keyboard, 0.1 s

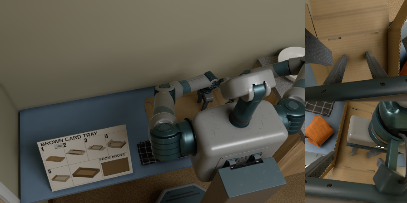R 406 1460 1033, -56 83 -4, -24 -12 96, 128. L 357 1536 1051, 0 100 0, 25 0 -97, 56. Base. Camera 1550, 3 82 57, 100 -4 0

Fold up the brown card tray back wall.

R> f2 w9 k1
